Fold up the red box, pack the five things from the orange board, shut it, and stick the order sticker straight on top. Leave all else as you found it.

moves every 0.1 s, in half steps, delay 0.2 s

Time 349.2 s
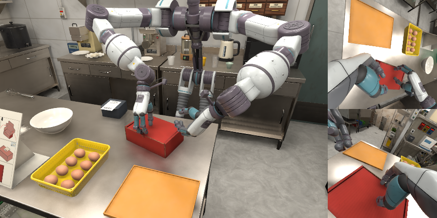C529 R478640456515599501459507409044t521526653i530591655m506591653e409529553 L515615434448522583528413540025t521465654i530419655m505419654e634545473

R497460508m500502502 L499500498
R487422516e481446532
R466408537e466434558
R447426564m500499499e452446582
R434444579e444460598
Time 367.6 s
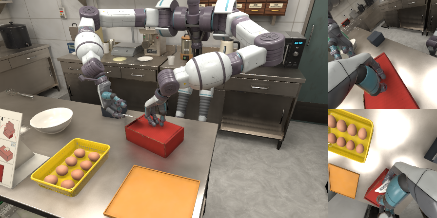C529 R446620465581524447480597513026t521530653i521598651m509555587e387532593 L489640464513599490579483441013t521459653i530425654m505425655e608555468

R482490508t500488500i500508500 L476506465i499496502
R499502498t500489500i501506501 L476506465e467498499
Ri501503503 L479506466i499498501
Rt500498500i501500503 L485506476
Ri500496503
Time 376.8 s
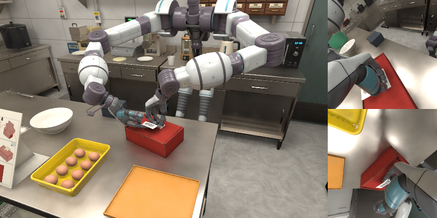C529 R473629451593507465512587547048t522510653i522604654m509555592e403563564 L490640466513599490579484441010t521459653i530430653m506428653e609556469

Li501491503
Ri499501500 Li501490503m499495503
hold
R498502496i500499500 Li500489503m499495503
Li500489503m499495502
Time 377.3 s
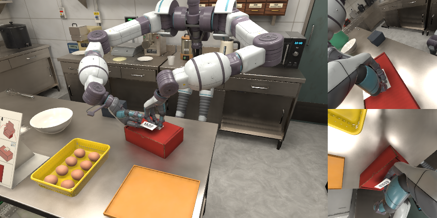C529 R473629451593507465512587547049t522510653i521606655m509555592e403563564 L489640464513599490579484442010t521459653i530430653m506428654e608556468

R498502496 Li500488503m499494502
Li500488503
Li500487503
hold
Li500487503m500495502
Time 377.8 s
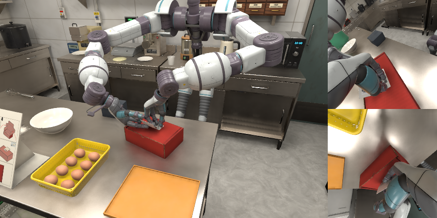C529 R473630450593507465512587547049t522511653i521605655m509555592e403563564 L489640464513599490580484442011t521459653i530428654m506426654e608556468

R497500497 Li501486504
R493500499 Lm500495503
R488502503 Li500485504
R487502506 Li500485503m499495502
R487502506 L497518499i500485503
R487502506
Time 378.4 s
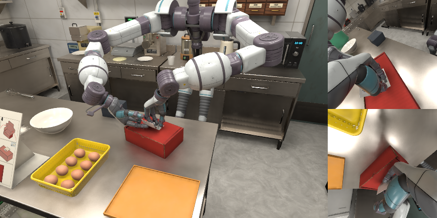C529 R472629451593507465512587547049t522511653i521605655m509555592e403563564 L489640463513599490579484442012t521459653i530428654m506425655e608556468

R487502506 Li500485503
R487502506
R489502505
R490502502
R496502500
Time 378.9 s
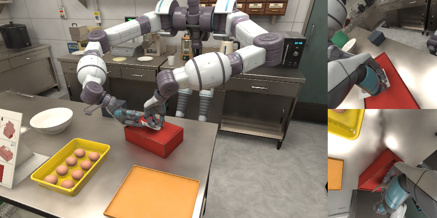C529 R469629453593507465512587547049t522511653i521605655m509555592e401563567 L489640463513599490579484442013t521459653i530426654m505425655e608556468

hold
Li500485504m500497502
L500518500i500484504m500497501
L502516504m501498501
L506514508
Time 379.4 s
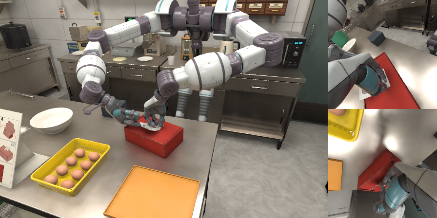C529 R468629454593507465512587547049t522511653i521605655m509555592e401563567 L489640463513599490579484442013t521459653i530426654m505424655e608556468

L509514516
L513514520i501484503m500501500
L515514524m500502499
L516516521i502486502m500503499
L511516515
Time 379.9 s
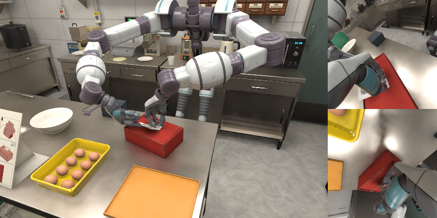C529 R468630453593507465512587548049t522511653i521605655m509555592e401563567 L490640465513599490580484442015t521459653i529424655m506423656e610555468

Li502490502
Li502492502
Li502493502
L505514502i502494502
L507504497
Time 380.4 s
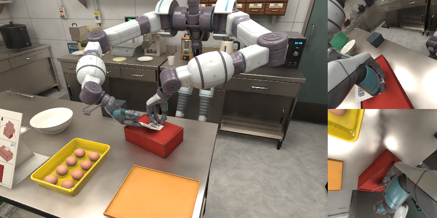C529 R468630453593507465512587548049t522511653i521605655m509555592e401563567 L492639467513599490580484442015t521459653i530421656m506425655e612555469

L513488486i501495501
L531472465i501497500e522478499
L547456447i499504499e538470501
L558450438i499508498e545472504
L556454443i499508498e542478506
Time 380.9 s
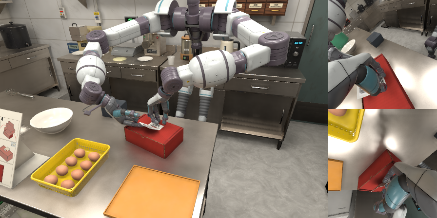C529 R468630453593507465512587548049t522511653i521605655m509555592e401563568 L494637464513599490580483442017t521459653i531417657m506426655e614554469

L536470463
hold
L499504498
L497502499
hold
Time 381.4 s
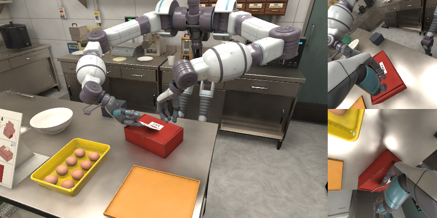C529 R468629453593507465512587547049t522511653i521605655m509555592e401563567 L505627453513599490580483442013t521459653i530425655m506426655e622549470

hold
R506498504491498508500t500502500i500499500 L490518482
R509496507479496516500 L480534465
R509494507473494518500t500506500i500496500m500500499 L475544458
R508498508473494518500t500502500i500499500m500500501e484478522 L477540462
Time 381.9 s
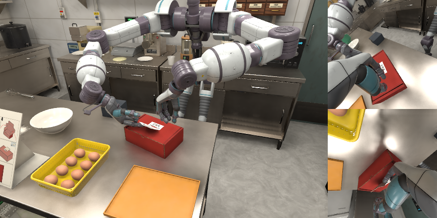C529 R469629454593508465510588546049t522511653i521605655m509555592e400563568 L504628452513599490580483442013t522459653i530425655m506426655e621549470

R508496508473494518500t500505500i500496500 L484536474
R508496509473494518500t500504500i500496500 L494530487
R508498509474494520500 L499526498
R509498507474494520500t500504500i500495500 L500522500
R509498505473494518500t500504500i500495500 L499512498
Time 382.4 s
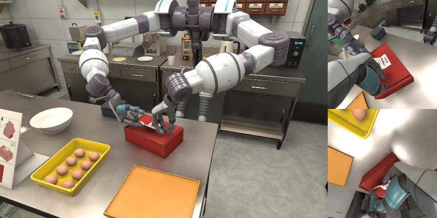C529 R470628455594514467495597525042t522515653i521602655m509555593e396558574 L500637444514599490579483442013t522459653i530425655m506426655e613555469

R507502506475494517500i500495500
R507502506475496517500t500503500i501494500e489480516
R506500504473496518500t500504500i501494500
R506500504473494518500i501494500 Li499499501
R506502504474494520500t500504500i500495500
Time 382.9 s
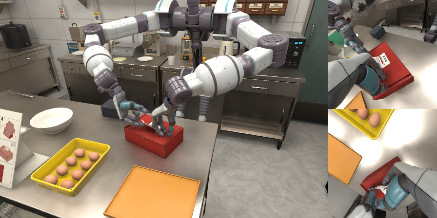C529 R473628457592523468476597499032t522521653i522594655m509555593e393554578 L499640444514599490579483442012t522459653i530427654m506426655e613557469

R503502503473494518500t500504500i500496500 Li499498501
R503504503473494518500t500504500i500496500
R502508504475494517500t500504500i500496500
R501506502473496518500t500505500i501495500e496482506 Li500497500
R501510502473496518500t500505500
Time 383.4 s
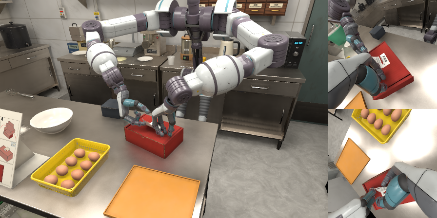C529 R474629458590529467462590477024t522526653i523587655m509555593e391551582 L500640444513599490579483442012t522459653i529427655m506426655e613557469

R502506504475494517500t500505500i500497500
R502506504485496511500t500501500
R500502500t500504499i500495499m500500498 Li501497501
Rt500502500i500500499m500499500
Ri500501500
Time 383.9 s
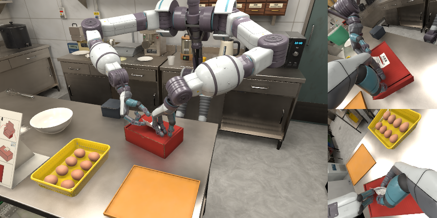C529 R474631459586536465451574455014t522533653i523581655m509555593e390549584 L500640444513599490579483442013t522459653i529426654m506426655e613557469

Rm500500501
hold
R501498502
hold
hold
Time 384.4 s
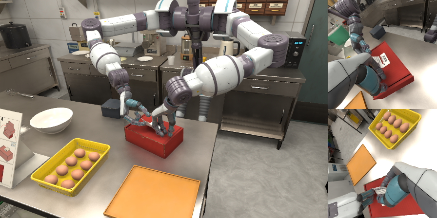C529 R474631459586536464451574455012t522535653i523581655m509554593e390549584 L499640444513599490580483442013t522459653i530426654m506426655e613557469

hold
R499504498t499503500i500498500
R497508499t500506500i501494500 Li500497502
R496510500
R495508498t500505500i501494500
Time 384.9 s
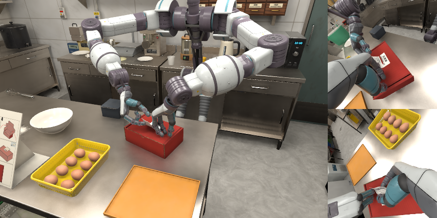C529 R474631459586536464451574455012t522535653i523581655m509554593e390549584 L499640444513599490580483442013t522459653i530426654m506426655e613557469

R494508496t499505500i500494500
R497508497t499505500i500495500 Li500496501
R497506497t500505500i501494500
Rt500505500i501494500
R499502498t500505500i501494500 Li500495501
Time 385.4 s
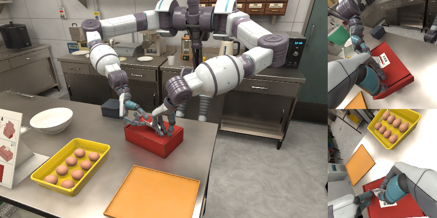C529 R473633459586536464451574455000t521544654i524572655m509554593e390550584 L499640444513599490580483442012t522459653i530427655m506426655e613557469

Rt500505500 Li500495500
Rt500504499i500496499m500500499
Rt501506497i501493497m500500497
Rt501509496i502489496m500499496
Rm500500496
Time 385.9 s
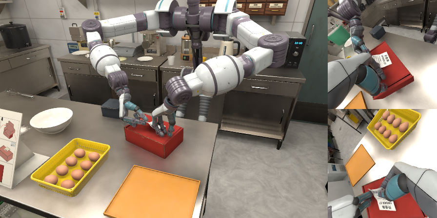C529 R473634458586536464451574455000t521549654i525567656m509555593e390550584 L500640444513599490580483442013t522459653i530426654m506426655e613557469

R500498500m500500496 L501502502t500502500i500494501m499498500
R502490499500496500500i501491497m500500496e500488496 L501484502t500503500i500492501m499497500e503484497
R504484500500490500500m500500496e500484496 L502462504t500499500i500495502m500500499e506474498
R507488501500486500500m500500496e502492495 L500446515t500499500i500501501m500501500e512468497
R510498502500484500500m500500496e504504494 L500448535t500498500i500506500m500502500
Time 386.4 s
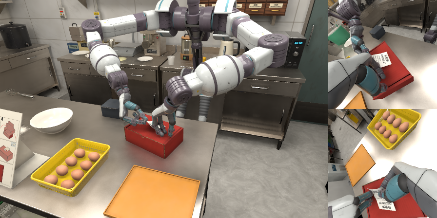C529 R473633458587536465451574455000t521549653i525565655m509554587e390550584 L500640444514599490579483442017t521460653i530421655m506424655e613556469

R510512502500484500500e504516494 L496468556i500506499
R506514499500488500500m500500496 L494484566
R503514503500492500500 L494502572
L494506566
Rm500501499 L495502544
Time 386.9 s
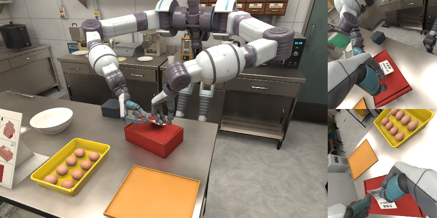C529 R475632459590536475456574449000t521549653i525565655m509554582e391551582 L499629452513599489580483442013t521459653i530425655m506425655e617550469

hold
hold
hold
hold
hold
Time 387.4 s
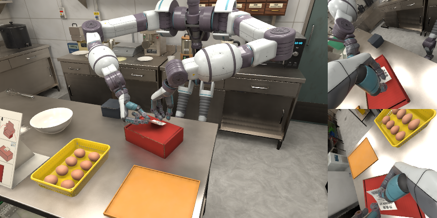C529 R475633459591536477458574448000t521549653i525565655m509555579e391551582 L498630463514598489580483442013t521459653i530425655m506425655e618550469

R500500500
L501502502
L501502502
hold
hold
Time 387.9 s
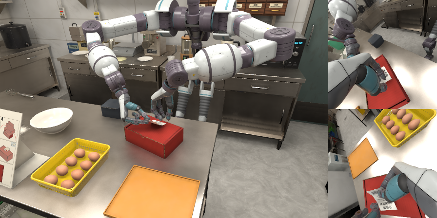C529 R475633459591536477458574448000t521549653i525565655m509555579e391551582 L498630463514599490579483442013t521459653i530425655m506425655e618550469

R499492503500508500500 L493504505
R498486505500514500500 L489508509
R496492506500512500500 L484512513e486498497
R498506505500508500500 L485512515
R499512503e499492498 L484512513
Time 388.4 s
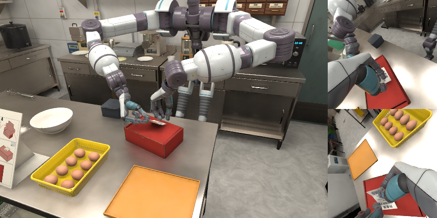C529 R475632459590536474456574450000t521549653i525565655m509555579e391549583 L498631464514599490579483442013t521459653i530425655m506426655e617551469

R500508500e500494496 L487510510
L492508506
hold
hold
hold
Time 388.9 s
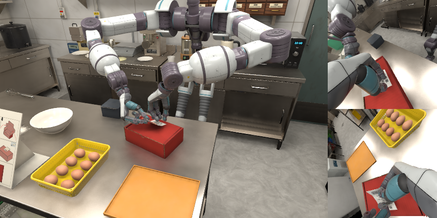C529 R475634460588536470453574452000t521549653i525565655m509555579e391548582 L494634467514599490579483442013t521459653i530425655m506426655e614551468

L499512503
R501502502 L497522503
R503502503 L495528504
R504502505 L494522502
R504500505 L496518502
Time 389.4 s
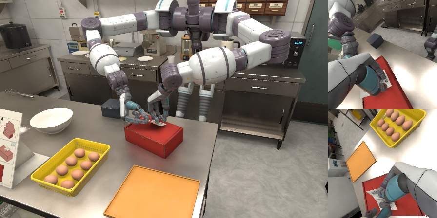C529 R475633460588536470453574452000t521549653i525565655m509555579e391548583 L494635468514599490579483442013t521459653i530425655m506426655e613553469

R502500506 L498514501
R502500504 L499510503
R501500502 L501510502
hold
hold
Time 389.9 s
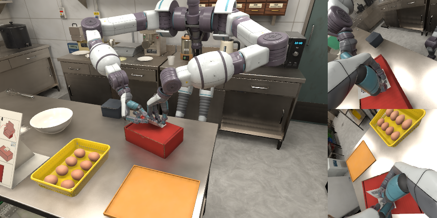C529 R476633461588536470453574452000t521549653i525565655m509555579e390547583 L492640468514599490580483442012t521459653i530427654m506426655e612555469

Li500497501
Li500496501
hold
Li501495501
Rt501506499i501493498 Li501495501
Rt500502499i500498499
Rt500499500i500501500 Li500494502
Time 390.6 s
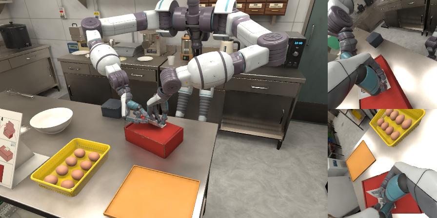C529 R476634462588536470453574452000t521549653i525565655m509555579e390548583 L492640468513599490580483442012t521459653i530428654m506426655e612555469

hold
Rt500499500i500501500
Rt500499500i500501500 Li500494502
Rt500497500i499503500
Rt501493500i499509499m500499504 Li501493502
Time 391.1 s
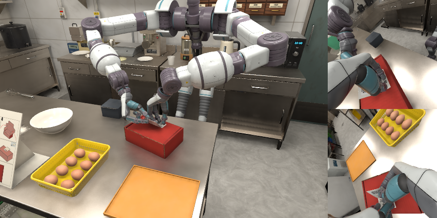C529 R476634462588536470453574452000t521548653i525567655m509555579e390548583 L492640468513599490580483442012t521459653i530427654m506426655e612555469

Rt500492500i498513499m500499508
Ri498512499m500499506
Rt500497500i499508499m500497506 Li500493502
Rm500498505 Li500493502
Ri500501500m500499504
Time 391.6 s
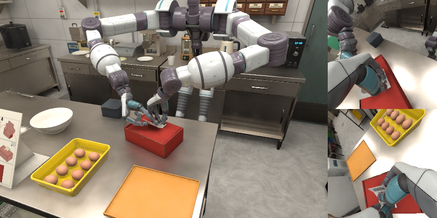C529 R476634461588536470454574452006t521540653i523579654m509554585e390548583 L492640468513599490580483442012t521459653i530426654m506426655e612555469

Ri500499500 Li500493502
Ri500498501m500501502
Ri500497501
Ri500496501m500501502
Ri500496500m500501502 Li501492502
